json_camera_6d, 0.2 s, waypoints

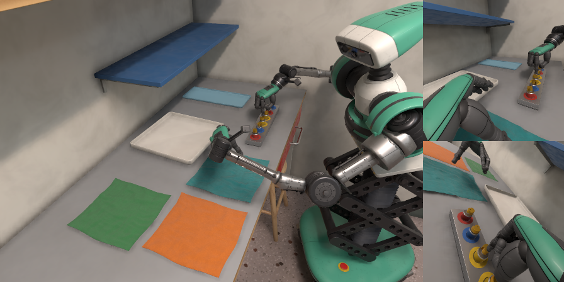R 239 -127 1384, -11 91 40, -90 8 -42, 0, tips 21 44 80, 17 48 125, 6 44 74, -10 40 66, -22 39 59. L 83 1 1141, 47 31 83, 42 75 -51, 96, tips 15 12 123, 21 -106 124, 4 -106 125, -12 -107 122, -28 -104 102. Base. Camera 760, -5 -83 -56
{"right": {"position": [0.239, -0.127, 1.384], "rotation": [0.416, 0.406, -0.814, -0.903, 0.078, -0.422], "gripper": 0.000, "thumb": [0.021, 0.044, 0.080], "index": [0.017, 0.048, 0.125], "middle": [0.006, 0.044, 0.074], "ring": [-0.010, 0.040, 0.066], "little": [-0.022, 0.039, 0.059]}, "left": {"position": [0.083, 0.001, 1.141], "rotation": [0.777, -0.591, -0.219, 0.423, 0.747, -0.514], "gripper": 0.096, "thumb": [0.015, 0.012, 0.123], "index": [0.021, -0.106, 0.124], "middle": [0.004, -0.106, 0.125], "ring": [-0.012, -0.107, 0.122], "little": [-0.028, -0.104, 0.102]}, "base": [0.000, 0.000, 0.000]}

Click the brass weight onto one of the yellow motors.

{"right": {"position": [0.239, -0.123, 1.387], "rotation": [0.415, 0.405, -0.814, -0.903, 0.079, -0.422], "gripper": 0.000, "thumb": [0.021, 0.044, 0.080], "index": [0.017, 0.049, 0.125], "middle": [0.006, 0.044, 0.074], "ring": [-0.010, 0.040, 0.067], "little": [-0.022, 0.039, 0.059]}, "left": {"position": [0.083, 0.001, 1.141], "rotation": [0.776, -0.591, -0.220, 0.423, 0.746, -0.514], "gripper": 0.096, "thumb": [0.015, 0.012, 0.123], "index": [0.021, -0.106, 0.124], "middle": [0.004, -0.106, 0.125], "ring": [-0.012, -0.107, 0.122], "little": [-0.028, -0.104, 0.102]}, "base": [0.000, 0.000, 0.000]}
